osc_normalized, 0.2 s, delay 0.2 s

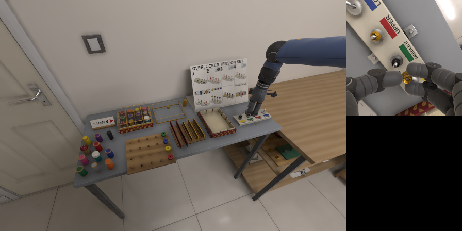R 815 -412 73, 1 1 -100, -95 30 0, 4, tips 0 -14 158, 15 12 160, -15 12 160. Base. Head 4 43. Camera 139 -1 654, 72 6 -69, 7 -100 -1

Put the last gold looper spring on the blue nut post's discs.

[0.117, -0.251, -0.003, 0.002, -0.004, -0.043, 0.99, 0.000, 0.000, 0.000, 0.000, 0.000, 0.000, 0.000, 0.000, 0.000, 0.000, 0.000, 0.000, 0.000, 0.000]
